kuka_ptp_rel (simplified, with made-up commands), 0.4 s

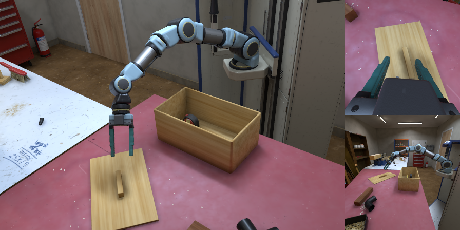R joints 63 59 21 55 18 41 -59, 728 -726 140, 65 -8 -76, -15 -99 -2, 56. Torso joints 740. Camera 1619 -560 896, -82 3 -57, 9 99 -8

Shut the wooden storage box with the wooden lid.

PTP_REL {A1 -2.53, A2 10.51, A3 -1.81, A4 -13.45, A5 -1.95, A6 4.11, A7 0.18}
